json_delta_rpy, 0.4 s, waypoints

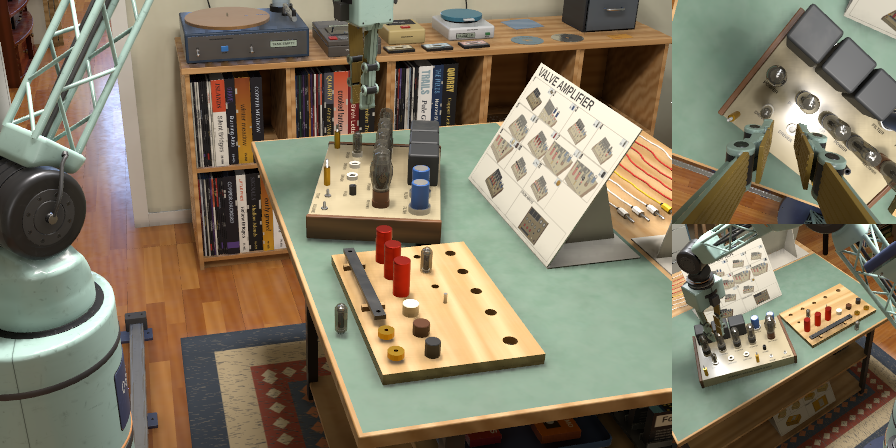R 683 490 207, 1 0 -100, 24 -97 0, 29. Camera 233 -1270 809, 19 87 -45, 98 -22 0

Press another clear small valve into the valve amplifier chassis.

{"arm": {"position": {"x": 1.8, "y": -146.7, "z": 14.8}, "rotation": {"roll": -0.3, "pitch": 0.4, "yaw": 0.0}}}
